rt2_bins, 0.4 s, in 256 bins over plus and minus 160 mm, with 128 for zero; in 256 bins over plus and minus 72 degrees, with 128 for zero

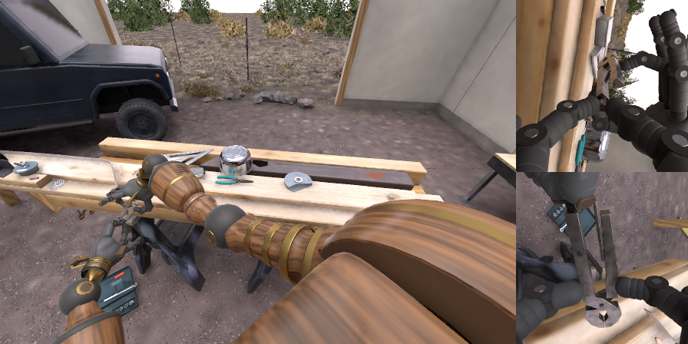R 784 42 984, 30 57 -76, 49 60 64, 24, tips 0 -23 129, 23 78 145, 0 18 132, -23 78 145. L 709 73 988, 87 -46 -18, 19 -4 98, 3, tips 0 12 144, 23 -79 145, 0 -9 146, -23 -79 145. Camera 119 -51 1559, 61 -46 -65, -60 -80 0

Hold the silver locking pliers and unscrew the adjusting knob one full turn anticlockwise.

0 128 127 128 128 128 128 236 128 128 128 128 128 128 128 128 128 128 128 128 126 128 128 127 128 128 239 128 139 132 128 127 128 128 111 135 128 127 128
